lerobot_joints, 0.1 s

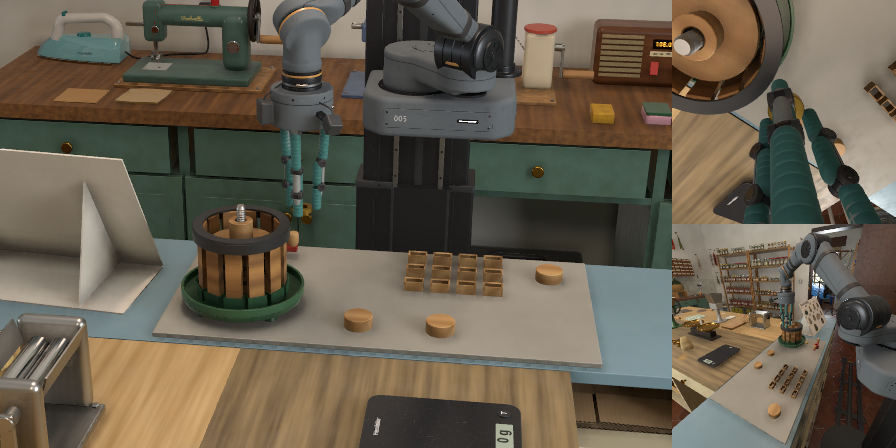R joints -40 75 42 72 -22 77 38, 545 -160 195, 1 0 -100, -100 10 -1, 34. Torso joints 849. Camera 2239 97 894, -91 -11 -40, -12 99 1
{"j1.pos": -39.8, "j2.pos": 75.4, "j3.pos": 42.5, "j4.pos": 72.0, "j5.pos": -21.6, "j6.pos": 76.9, "j7.pos": 38.4, "grip.pos": 26, "t1.pos": 849.0}

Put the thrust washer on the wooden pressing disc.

{"j1.pos": -30.4, "j2.pos": 69.3, "j3.pos": 42.7, "j4.pos": 66.8, "j5.pos": -23.9, "j6.pos": 83.0, "j7.pos": 31.4, "grip.pos": 20, "t1.pos": 849.0}
